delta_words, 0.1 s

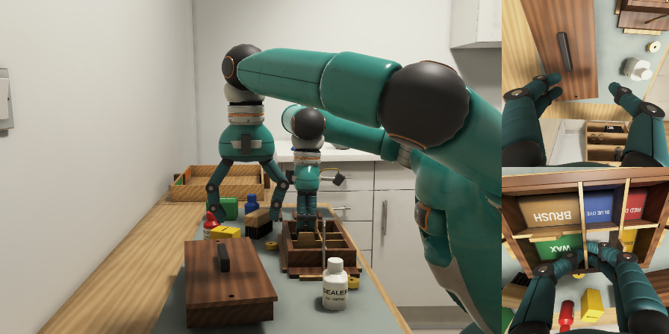R 114 305 947, -4 100 -5, -3 -5 -100, 0, tips 0 -8 145, 12 8 146, -12 8 146. L -9 196 709, -1 100 0, 100 1 -1, 70, tips 0 44 146, 12 -43 147, -12 -43 146. Base. Camera 1197, 0 17 99, 100 2 0

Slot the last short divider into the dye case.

R tipaway 0t500498500i500501500m500501500 L right 0 open 1t500500500i500500500m500500500
